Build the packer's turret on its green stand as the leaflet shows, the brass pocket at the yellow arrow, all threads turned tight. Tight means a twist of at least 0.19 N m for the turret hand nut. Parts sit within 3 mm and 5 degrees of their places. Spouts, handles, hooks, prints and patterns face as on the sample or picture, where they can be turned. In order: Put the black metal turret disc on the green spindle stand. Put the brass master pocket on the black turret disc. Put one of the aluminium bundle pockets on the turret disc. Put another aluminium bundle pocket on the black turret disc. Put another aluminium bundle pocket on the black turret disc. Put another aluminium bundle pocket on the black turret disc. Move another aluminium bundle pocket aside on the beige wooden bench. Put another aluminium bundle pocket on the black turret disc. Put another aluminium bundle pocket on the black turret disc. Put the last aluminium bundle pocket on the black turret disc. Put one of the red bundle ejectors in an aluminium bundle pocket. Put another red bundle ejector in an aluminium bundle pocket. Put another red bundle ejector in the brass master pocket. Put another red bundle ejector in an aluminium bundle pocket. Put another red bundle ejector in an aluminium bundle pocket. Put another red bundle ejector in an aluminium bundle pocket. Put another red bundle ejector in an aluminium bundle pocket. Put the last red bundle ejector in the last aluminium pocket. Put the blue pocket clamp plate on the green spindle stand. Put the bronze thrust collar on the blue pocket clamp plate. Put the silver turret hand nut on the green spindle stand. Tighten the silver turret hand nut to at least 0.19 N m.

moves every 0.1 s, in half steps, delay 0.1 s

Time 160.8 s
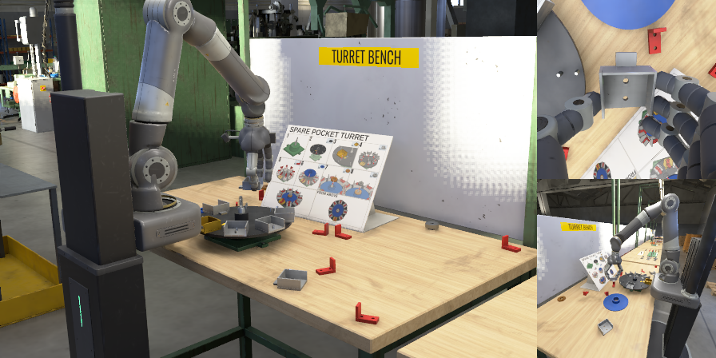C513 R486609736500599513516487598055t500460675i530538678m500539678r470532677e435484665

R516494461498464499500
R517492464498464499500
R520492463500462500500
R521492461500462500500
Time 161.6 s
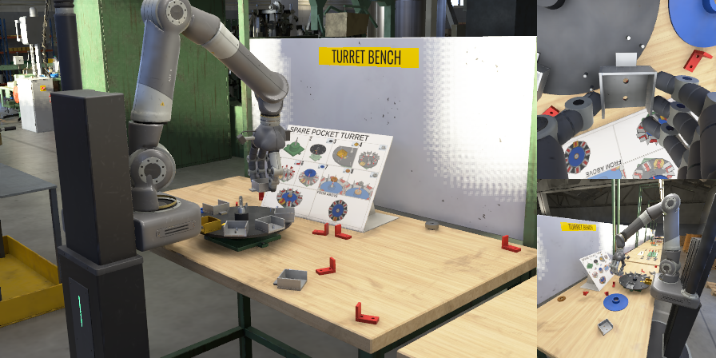C513 R495606719493599512461487591055t500460675i530538678m500539678r470532677e434483661

R525508457498466499500
R525520463500472500500
R517534475500480500500
R509540486498488499500
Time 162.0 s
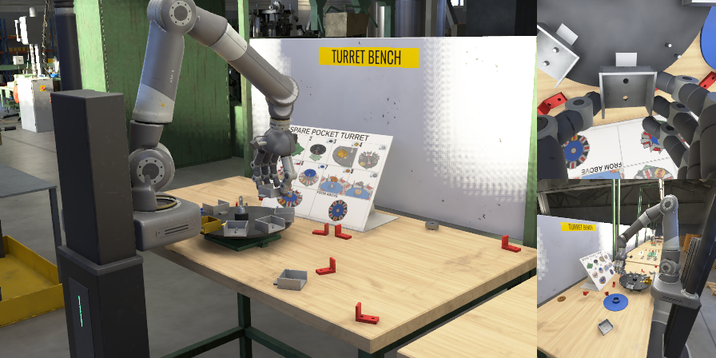C513 R500609711491599510441487580055t500460675i530538678m500539678r470532677e438484661

R502534496
R500524500500500500500
R500512500
hold
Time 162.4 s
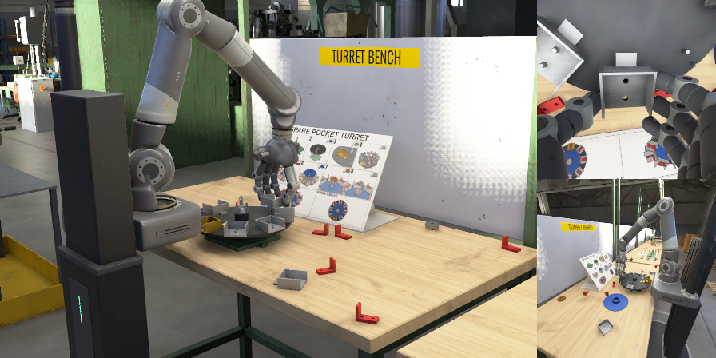C513 R501616710491599509438487578055t500460675i530538678m500539678r470532677e443485662

hold
hold
R500500500
R500502500499502497500
R498504499
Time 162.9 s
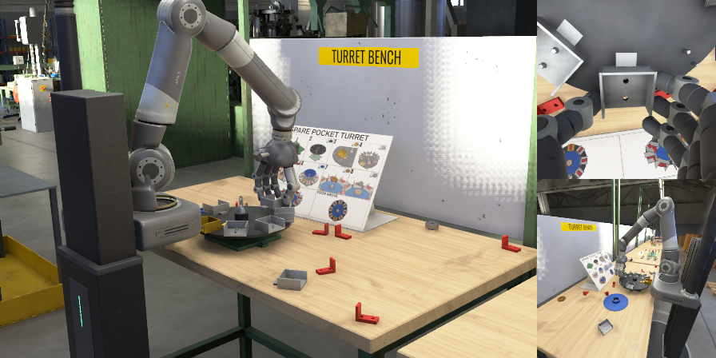C513 R501616710491599509439487578055t500460675i530538678m500539678r470532677e443485662

R498506499
R500510500
R500512500
R500510500
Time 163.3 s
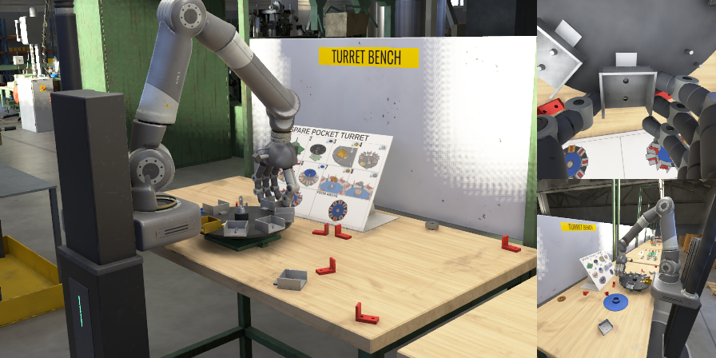C513 R501618710492599509439488578055t500460675i530538678m500539678r470532677e444486662

R500510500
R500508500
hold
hold
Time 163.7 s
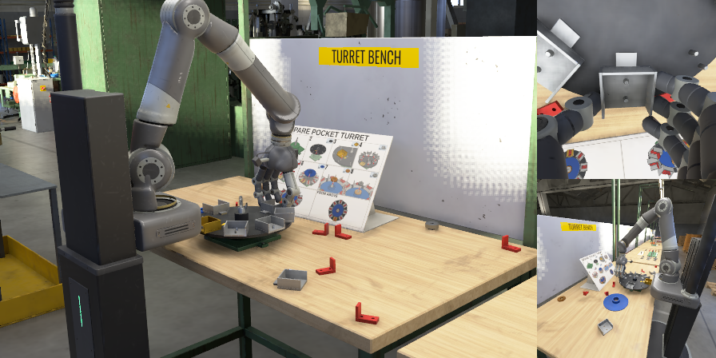C513 R501620710492599509439488578055t500460675i530538678m500539678r470532677e445486662

Rt500508499i500493499m500493499
R500498500t500503500i500497500m500497500
Rt500499500i500501500m500501500r500501500
R500494500t500498500i500502500m500502500r500502500
R500484500t500497500i500503500m500503500r500504500
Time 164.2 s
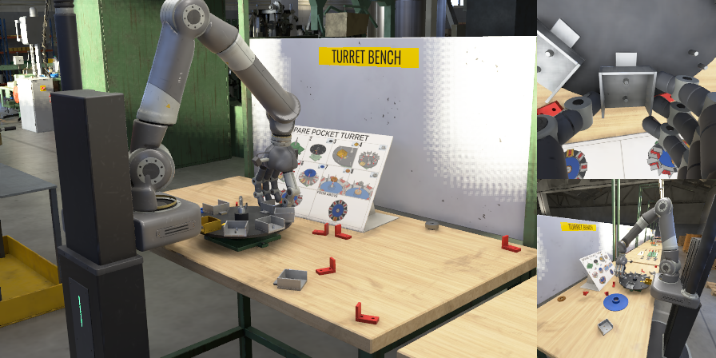C513 R501620710492599509439488578057t500459676i530539679m500540678r470532677e445486662

R501470498t500496500i500504500m500504500r500505500
R502454492t500496500r500508501
R508444479500502500500m500501500r500507501
R523454449498510499500
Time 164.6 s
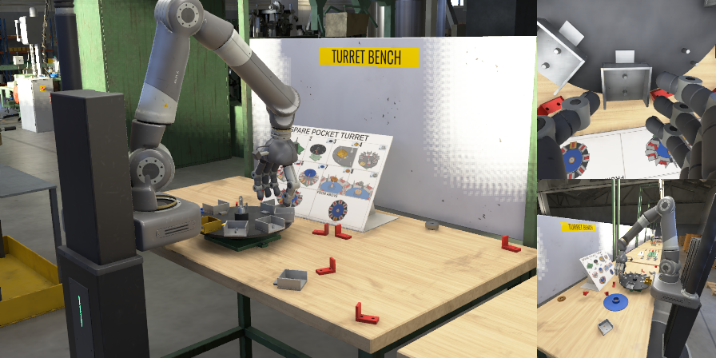C513 R501614709492599509439488578065t500456676i530543678m500544678r470538677e441485661

R537474420498518499500r500503500
R540496404498522499500
R536508398498524499500
R528512396496526500500
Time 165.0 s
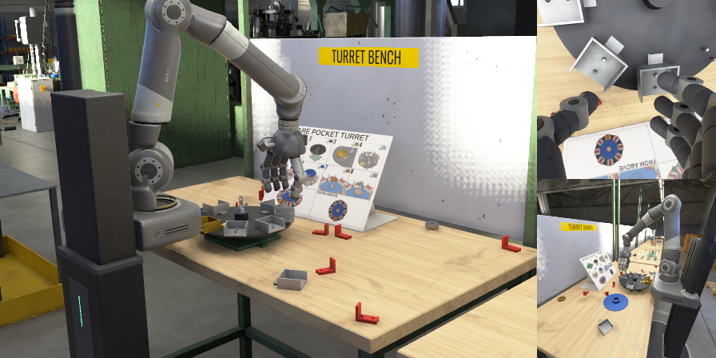C513 R508607694494599509449489585066t500454676i530543678m500544678r470543678e436483658

R525512394494528499500
R518512393495530497500
R514512393496532498500
R510512392496532498500
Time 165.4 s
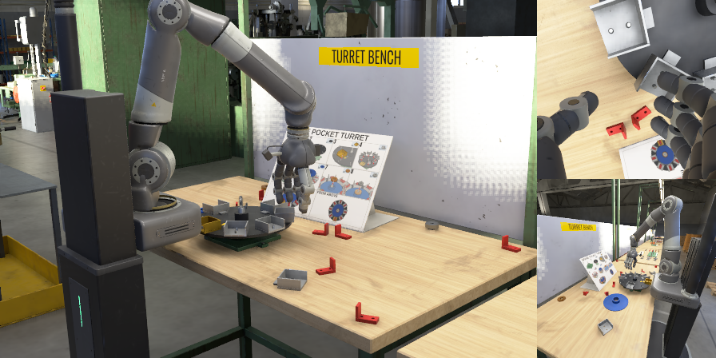C513 R513610671496600508468492594066t500454676i530543678m500544678r470543678e436483655

R510512392495532497500
R506512392494532499500
R503512393494532499500
R500512394494530499500
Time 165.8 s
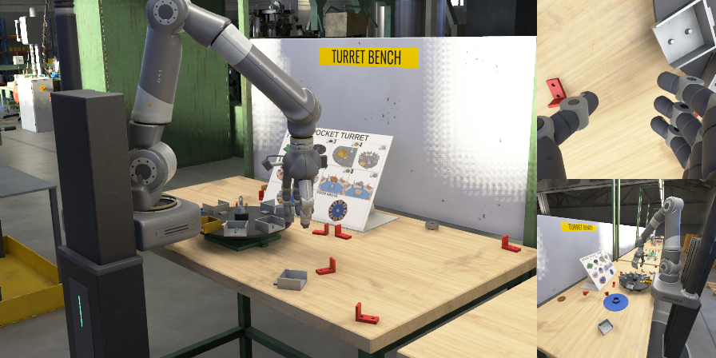C513 R515613647499600506492494599066t500454676i530543678m500544678r470543678e438484651

R496512394496530500500
R490512393496528500500e514504471
R485512393496526500500
R480514399496524500500
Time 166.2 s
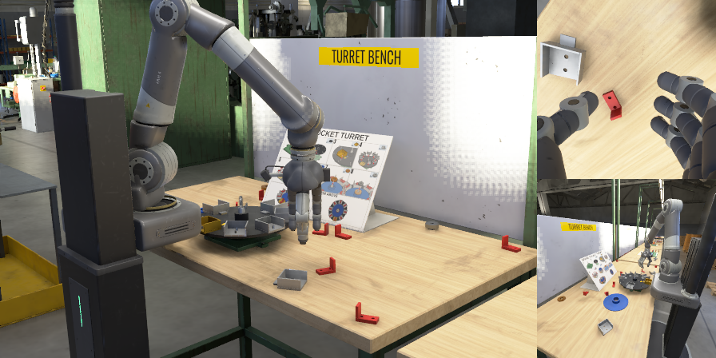C513 R515616623500600503514497599066t500454676i530543678m500544678r470544678e442485646

R477518414496520500500
R481528433496516500500
R486534451497512501500
R492532471
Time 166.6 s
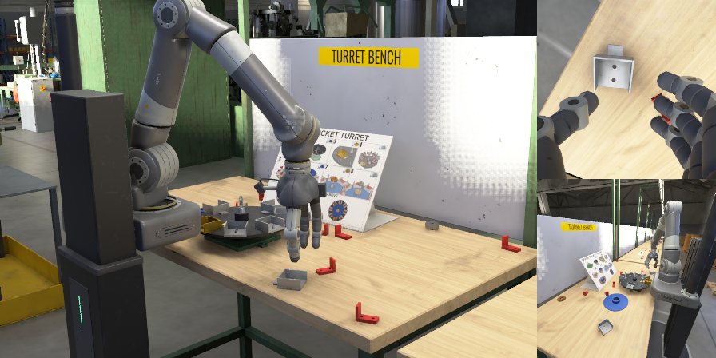C513 R510620604500600501530499595066t500454676i530543678m500544678r470544678e445486641

R496526489498502499500
R498514499
hold
R500500500
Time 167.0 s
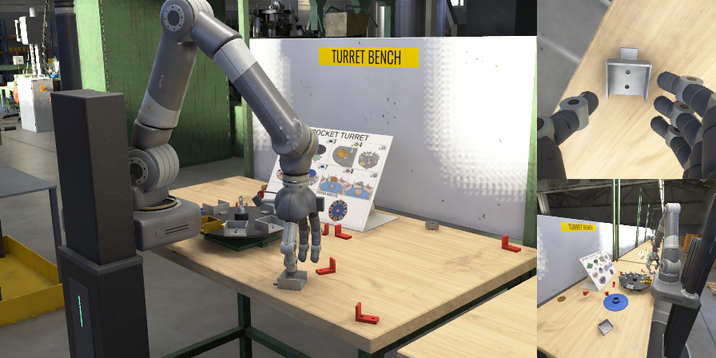C513 R509626600500600500533500594066t500454676i530543678m500544678r470543678e449488638

hold
R500504500
R499524502
R501544503
R502540501
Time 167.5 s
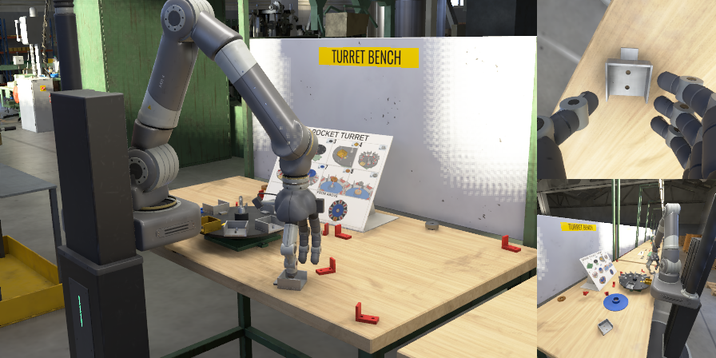C513 R509628600500600500533500594066t500454676i530543678m500544678r470543678e451488637

R500524500
R498510499
R500504500
hold
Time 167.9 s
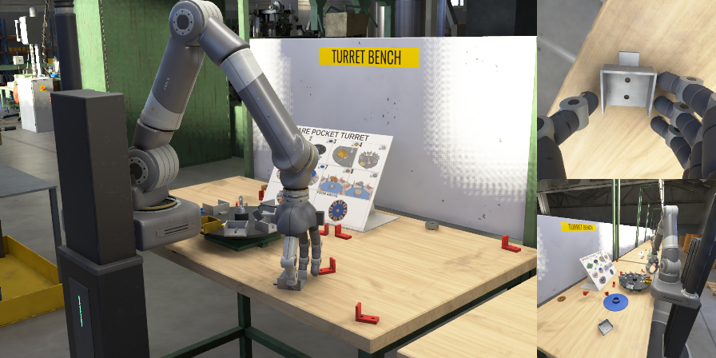C513 R509634600500600500533500594066t500454676i530543678m500544678r470543678e455490635

hold
Rt500504500i500495500m500496500r500496500
Rt500512500i500488500m500488500r500488500
Rt500512500i500488500m500488500r500488500
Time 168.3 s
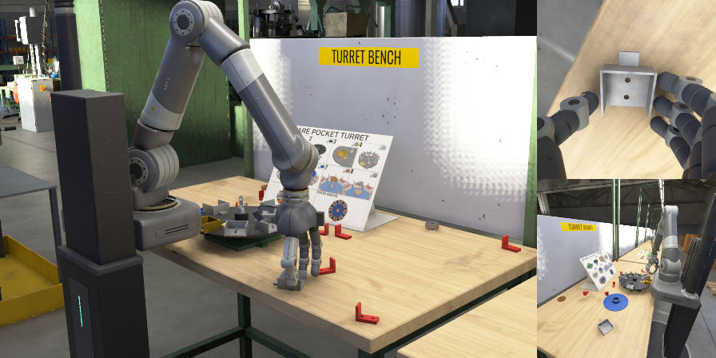C513 R509634600500600500533500594062t500456676i530541679m500542678r470542678e455490635

Rt500501500i500500499m500501500r500501500
Rt500504499i500500499m500500499r500504500
Rt500509497i500497498m500497498r500502499
R500498500t500510497i500494498m500494498r500498499
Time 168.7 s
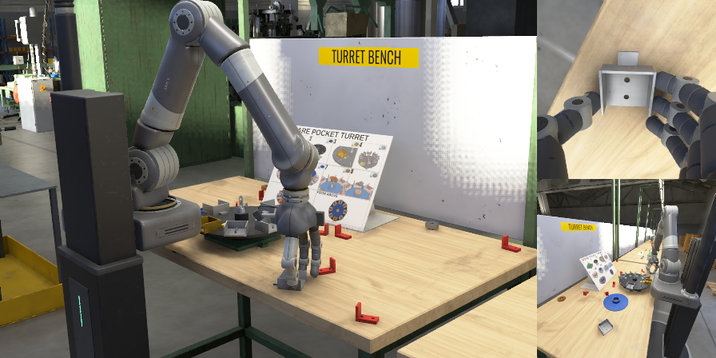C513 R509634600500600500533500594057t500459676i530539678m500540678r470538678e455490635

R500486500t500512498i500491499m500491499r500495499
R500470500t500510498
R499450502500498500500
R501432507500494500500t500510498r500498500
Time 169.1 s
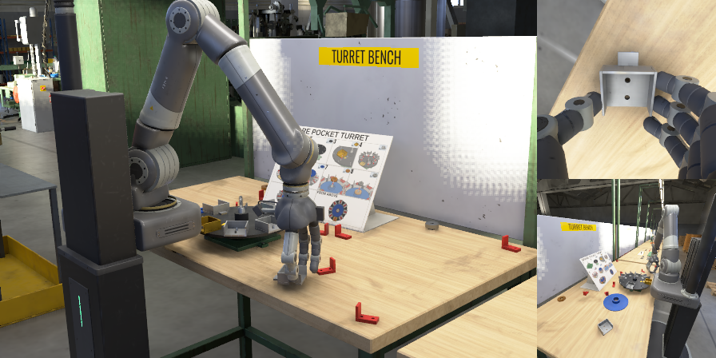C513 R509630600500600500533500595055t500461675i530538678m500539678r470533677e453489636

R503418521500484500500
R503414539499476502500
R505430567501470503500
R508456588501466503500
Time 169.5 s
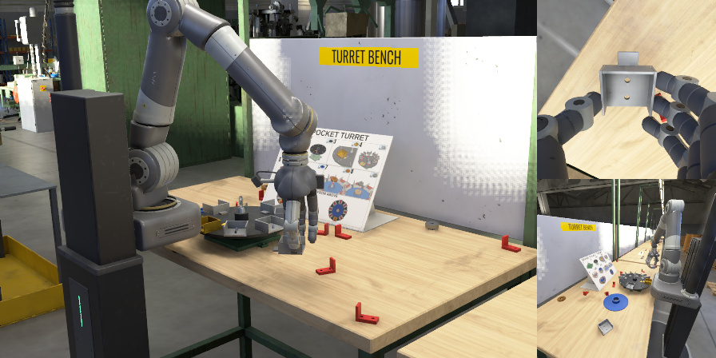C513 R510612606500600500520500598055t500461675i530538678m500539678r470532677e441485643

R506480598502464501500
R499492599502462501500
R493494597500462500500
R491496593500464500500
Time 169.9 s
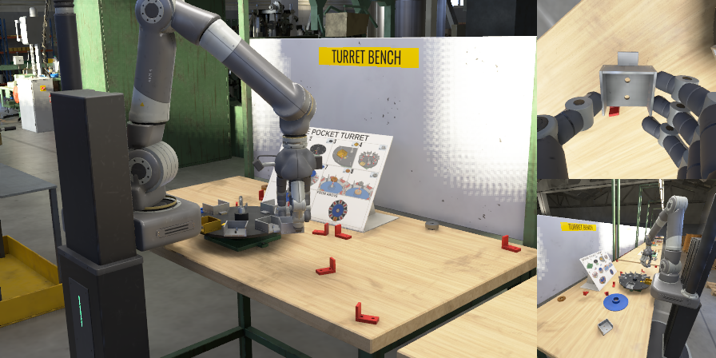C513 R510608628500600500491500600055t500461675i530538678m500539678r470532677e433483649

R486496589502464501500
R485496586502464501500
R482496583502464501500
R482496583502462501500
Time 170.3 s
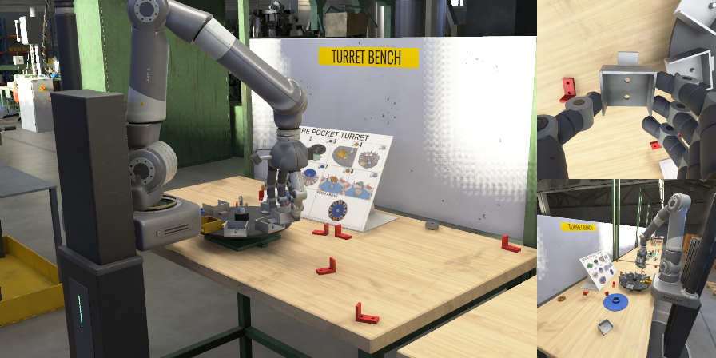C513 R507607647500600499464501593055t500461675i530538678m500539678r470532677e427482653

R482496583502462501500
R481496582502464501500
R479496581502464501500
R478496583502464501500
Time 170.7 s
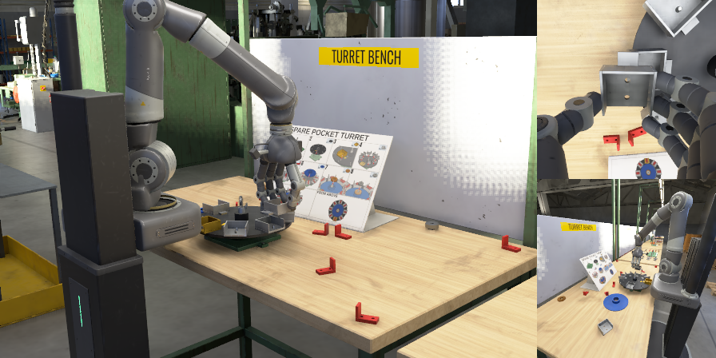C513 R503606665500600500439500579055t500461675i530538678m500539678r470532677e422482655

R478496583499464502500
R475496584499464502500
R474496585502464501500
R472496586502464501500
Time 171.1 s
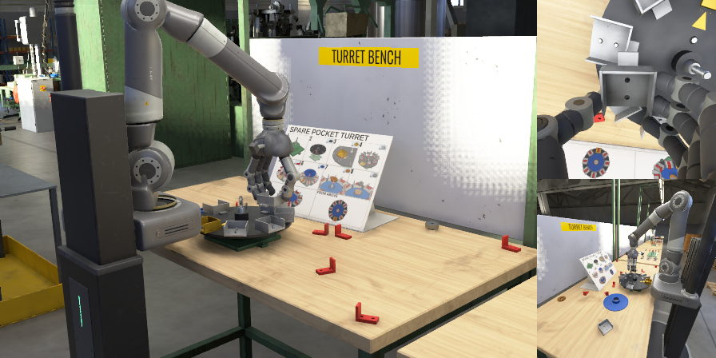C513 R497605684499600499420500560055t500461675i530538678m500539678r470532677e421482656

R468496589502462501500
R463496591502462501500
R455496594502464501500
R449498591502466501500
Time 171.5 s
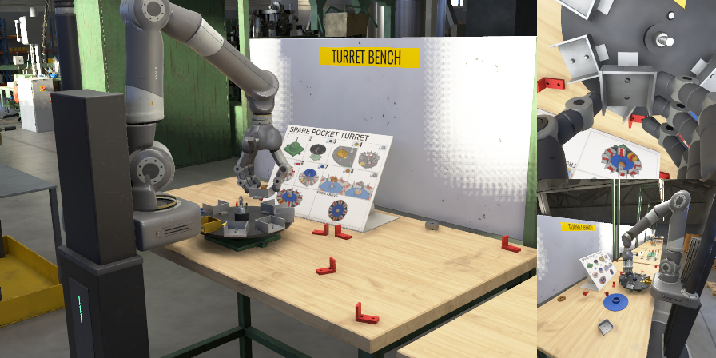C513 R490605703499600499406500535055t500461675i530538678m500539678r470532677e422482658

R448506584502470501500
R452518572502476501500
R468536549502484501500
R483548525502492501500
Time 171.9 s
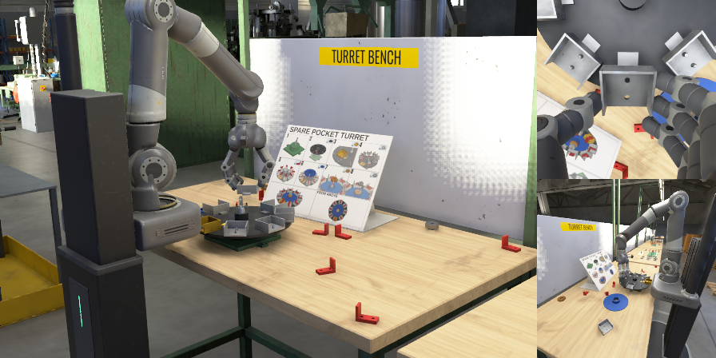C513 R479607721499600498401500514055t500461675i530538678m500539678r470532677e425482660

R494542508502496501500
R500528500
R501514498
hold
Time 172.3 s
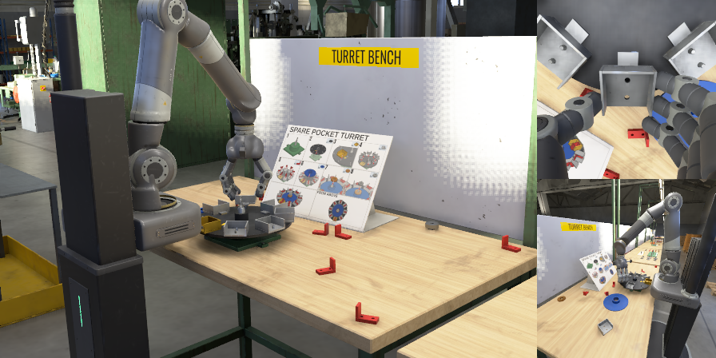C513 R478615723499600499401499511055t500461675i530538678m500539678r470532677e431483663

hold
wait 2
R500500500
hold
R501502498500502500500
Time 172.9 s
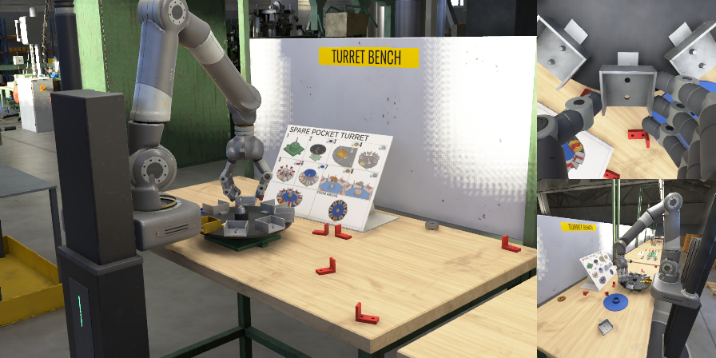C513 R478616723499600499401499511055t500461675i530538678m500539678r470532677e432483664

R501504498
R499508497
R498510499
R500510500
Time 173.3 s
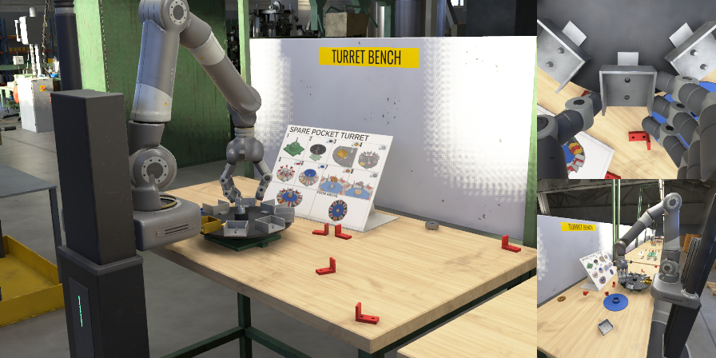C513 R478617722499600499401499512055t500461675i530538678m500539678r470532677e432483664

R500510500
R500510500
R500508500
hold
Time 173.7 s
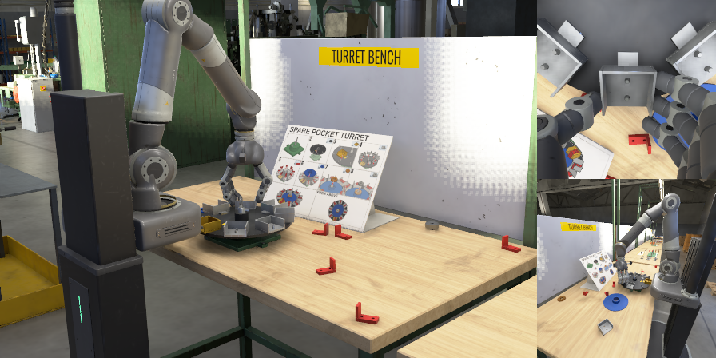C513 R478620722499600499401499512055t500461675i530538678m500539678r470532677e434484665

hold
Rt500508498i500493498m500492498
Rt500504499i500497499m500497499
R500498500t500499500i500501500m500501500
R500494500t500498500i500502500m500502500r500502500
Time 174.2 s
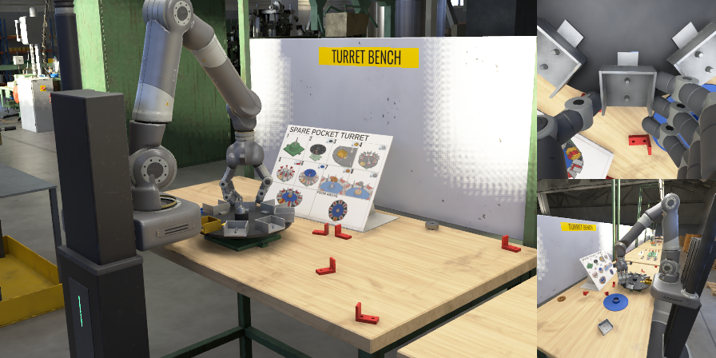C513 R478620722499600499401499512056t500460675i530539678m500540678r470532677e435484665

R500484500t500497500i500503500m500503500r500504500
R499472502t500496500i500504500m500504500r500505500
R496456505t500496500m500504500r500509500
R486446511500504500500m500501500r500508501
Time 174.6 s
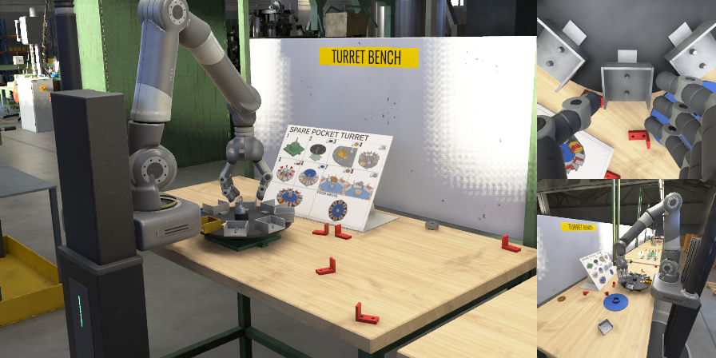C513 R478615723499600499401499512063t500457675i530542678m500543678r470536677e432483664

R458458531499514502500
R433478552499522502500
R421498562500530500500
R419510561500534500500r500501500
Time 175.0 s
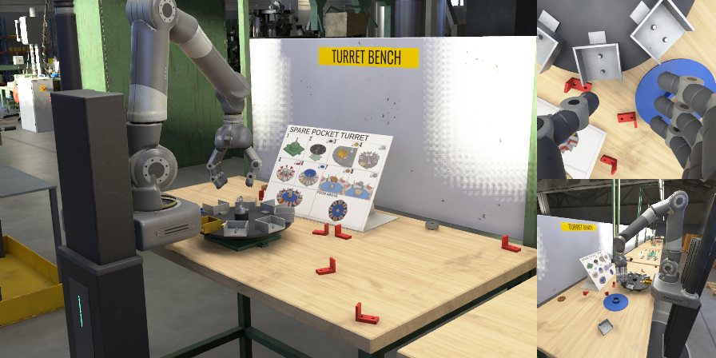C513 R467608731499600499403499524066t500455675i530543678m500544678r470543678e425482662

R423512558500534500500
R427512558502536501500
R431512555502536501500
R433512552502536501500e529508527
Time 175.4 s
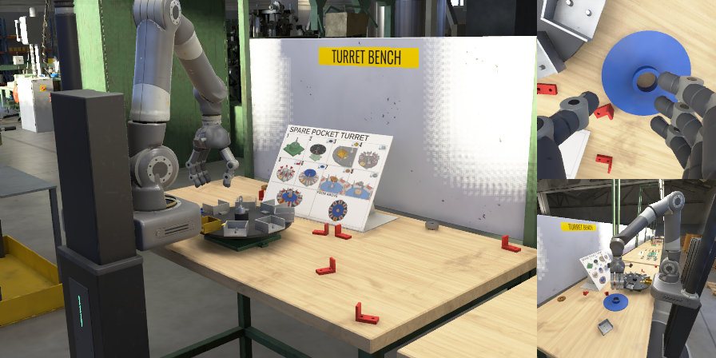C513 R450610744499600499413500550066t500455675i530544678m500544678r470543678e428483666

R433510552502536501500
R435510551502536501500
R433510552502536501500
R433510552500536500500
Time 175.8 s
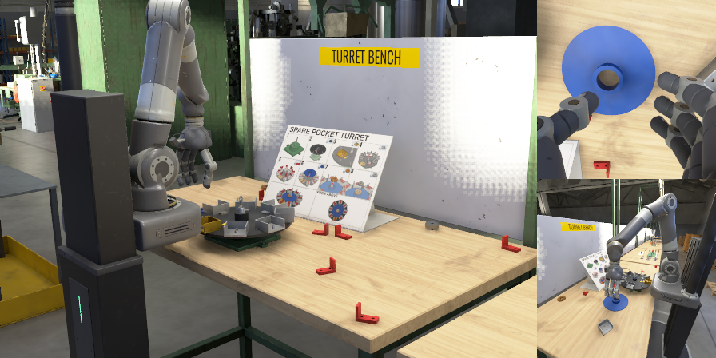C513 R436613755500600500430500571066t500455675i530544678m500544678r470543678e433485674

R433510552500536500500
R432512554502536501500
R426512556502536501500
R423512558502534501500
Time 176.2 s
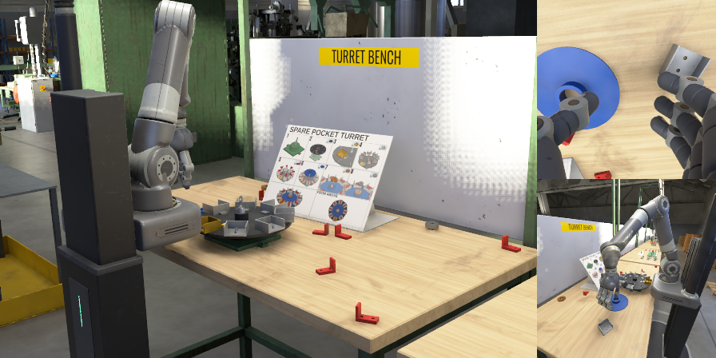C513 R420615767500600499452501588066t500455675i530544678m500544678r470543678e436489686

R428516556502532501500
R435522551502528501500
R448528539502520501500
R465534527501514498500
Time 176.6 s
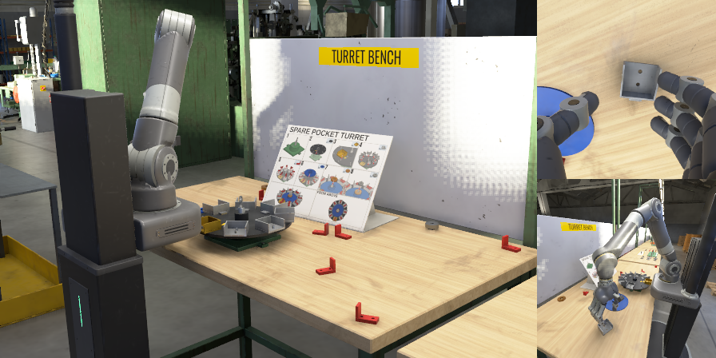C513 R405619779500600499473501596066t500455675i530544678m500544678r470543678e434495700

R480532515502508501500
R493524505502504501500
R500512500
hold
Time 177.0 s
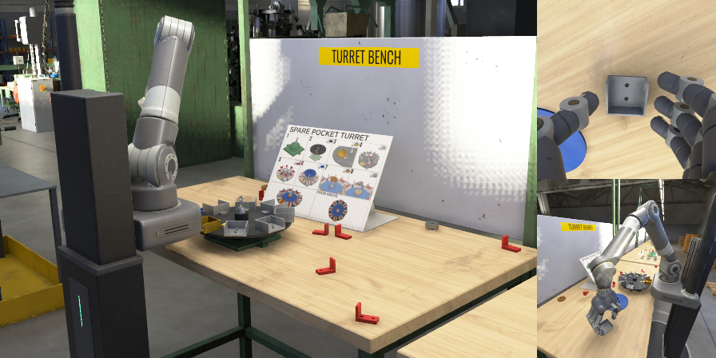C513 R401626781500600499479501598066t500455675i530544678m500544678r470543678e432499707

hold
hold
hold
R500524500
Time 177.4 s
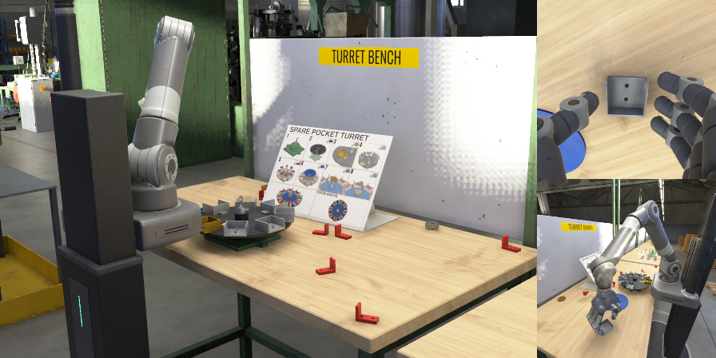C513 R401626782500600500479500598066t500455675i530544678m500544678r470543678e432499707

R500546500500498500500
R500542500
R500524500
R501510498
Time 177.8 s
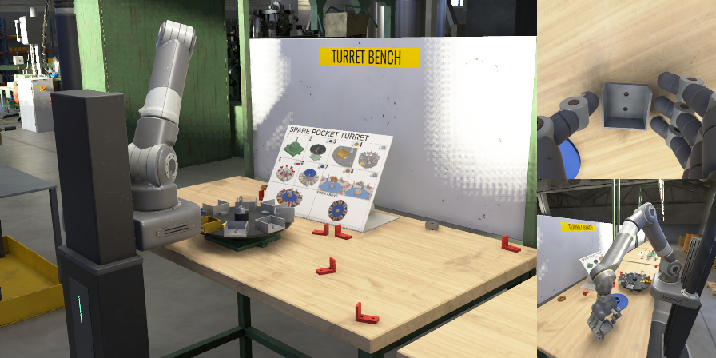C513 R401633782500600499478501598066t500455675i530544678m500544678r470543678e433502711

hold
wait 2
Rt500504500i500496500m500496500r500496500
Rt500512500i500488500m500488500r500488500
Ri500488500m500488500r500488500
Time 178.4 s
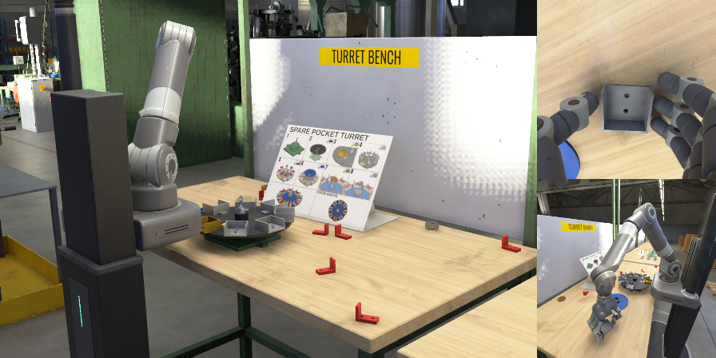C513 R401634782500600500478500598064t500455675i530543678m500543678r470543678e433502712

Rt500501500i500500499m500500499r500501500
Rt500504499i500503499m500499499r500500499
Rt500509498i500501499m500497499r500497499
R500498500t500510498i500497500m500494499r500495499
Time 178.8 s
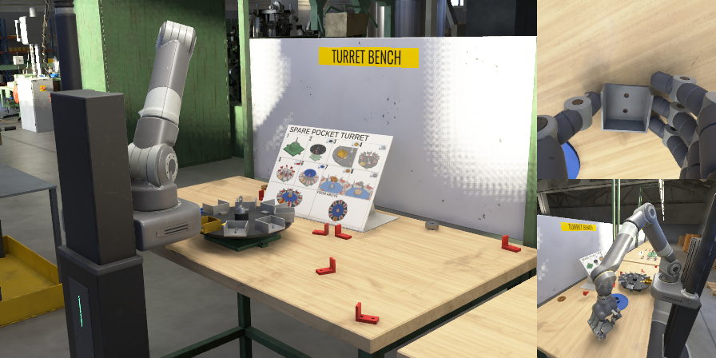C513 R401634782500600500478500598057t500459676i530537678m500540678r470539678e433502712

R500488500t500512498i500495500m500492499r500492499
R500474500m500491499
R500456496500498500500i500497500m500490499r500491499
R498442490500494500500
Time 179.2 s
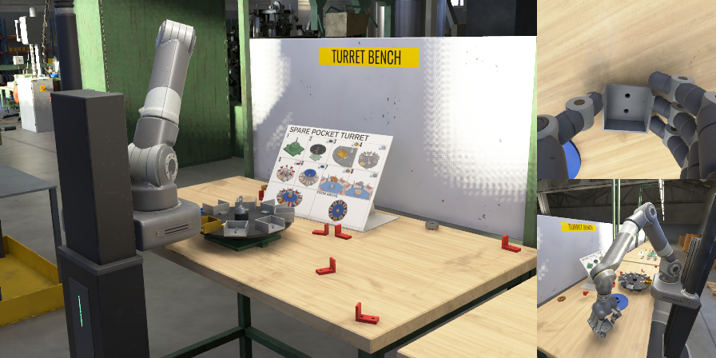C513 R401631782500600500478500597055t500461676i530533678m500540678r470539678e432501710

R493442477500484500500
R490448466500472500500
R491458460500466500500
R490468457498464499500
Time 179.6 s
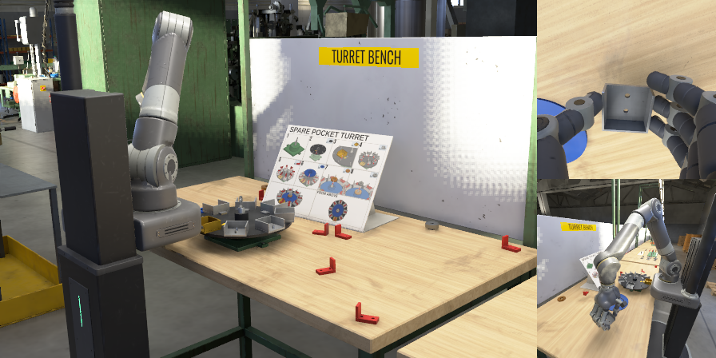C513 R400620777500600500466500594055t500461676i530531677m500540678r470539678e432495701

R489472459498464499500
R490474462500466500500
R490474462500466500500
R490474462498464499500
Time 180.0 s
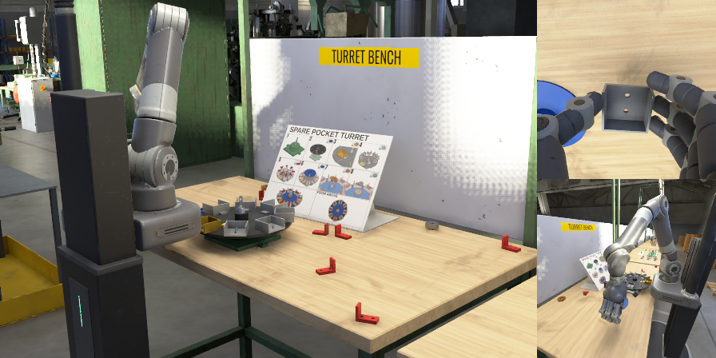C513 R398613768500600501442500581055t500461676i530531677m500540678r470539678e430490691

R490476462497464501500
R490476462497466501500
R491474463500466500500
R490474462500464500500
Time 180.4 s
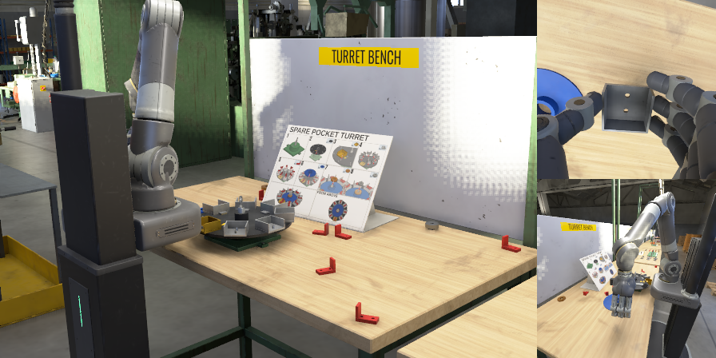C513 R395608760500600500422500563055t500461676i530531677m500540678r470539678e427486682

R490474462500466500500
R491472460498466499500
R490474457498468499500
R489480459498472499500
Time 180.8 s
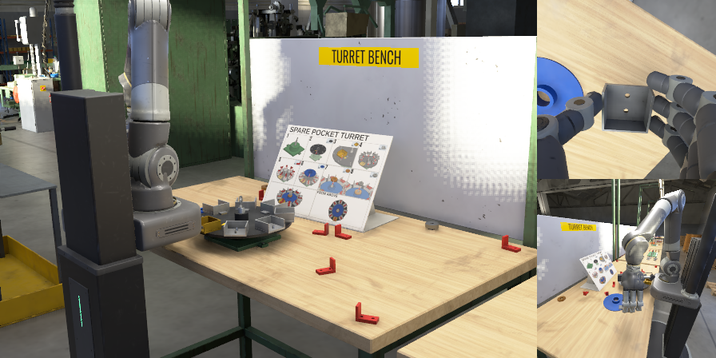C513 R393602751500600501408500539055t500461676i530531677m500540678r470539678e421483670

R489492463500476500500
R492508470499480502500
R496518480497488501500
R499520493498496499500
